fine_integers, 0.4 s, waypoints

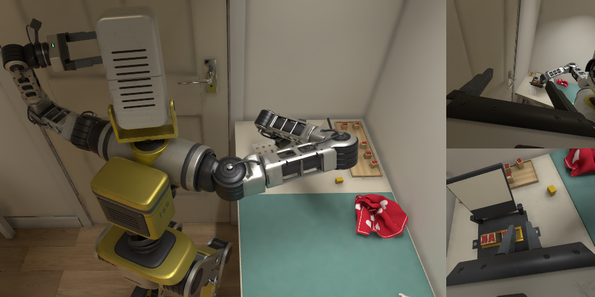R 422 -349 54, 28 -65 -71, -92 -40 0, 23. L 215 267 445, 70 -71 -7, -71 -69 -12, 110. Base. Camera -474 -446 974, 63 29 -72, 40 -92 -2
42161,-34874,5366,21438,-14141,8942,2276,21498,26718,44459,18144,-8829,17766,11000,0,0,0

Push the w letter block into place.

43527,-34225,4609,21434,-14137,8913,2276,21500,26733,44454,18147,-8827,17761,11000,-8,2,0
